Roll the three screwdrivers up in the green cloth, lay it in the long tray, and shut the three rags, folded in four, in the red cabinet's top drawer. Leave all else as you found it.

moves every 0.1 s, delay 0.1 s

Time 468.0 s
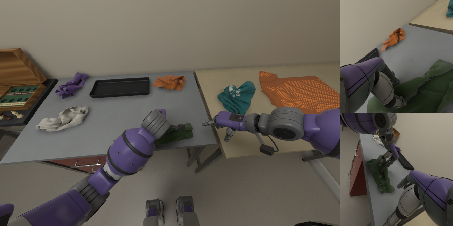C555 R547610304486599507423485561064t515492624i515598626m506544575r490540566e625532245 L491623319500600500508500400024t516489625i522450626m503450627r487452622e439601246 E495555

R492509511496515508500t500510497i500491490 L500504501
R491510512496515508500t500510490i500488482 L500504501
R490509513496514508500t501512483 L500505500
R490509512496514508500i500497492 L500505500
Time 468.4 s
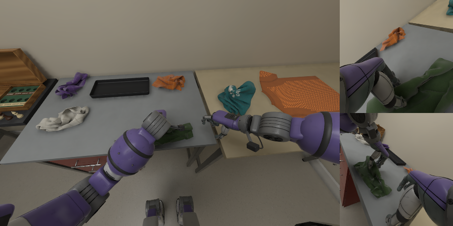C555 R544614308476597505439481577040t515507621i515581615m506544575r490540566e623537248 L491625319500600500508500400024t516489625i522450626m503450627r487452622e439601246 E495555

R490510512496515508500 L500504501
R488510511496515508500t499501500i500498500m500500499 L500504501
R487511512496515508500t500501500i500499500e492522507 L500504501
R487511512496514508500i500501500 L500504501
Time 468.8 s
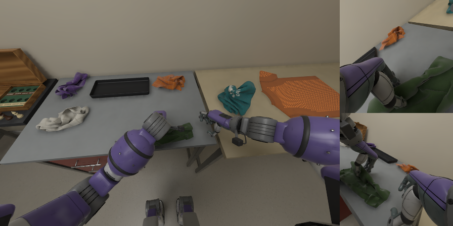C555 R539618313466594505459480589030t516515608i516578607m506544574r490540566e621546251 L491627319500600500508500400024t516489625i522450626m503450627r487452622e439601245 E495555

R485511512496514508500i500501500 L500505501
R486511510497513507500t500500499m500500501 L500505501
R487509508497511506500 L500504501
R490507506498508504500
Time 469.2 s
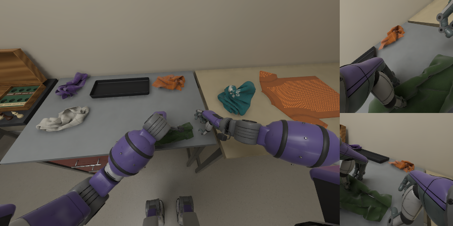C555 R532623318457590508479482596030t516516607i516578607m506544574r490540566e617556253 L491629320500600500508500400024t516489625i522450626m503449627r487452622e439601245 E495555

R495503504499504502500
hold
hold
hold
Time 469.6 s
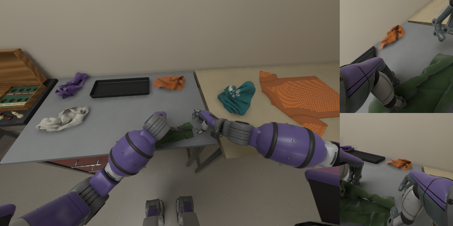C555 R530624320454588509487483598030t516516607i516578607m506544575r490540566e615561254 L491630320500600500508500400024t516489625i522450626m503449627r487452622e439601245 E495555

L499501500
hold
hold
L500500500
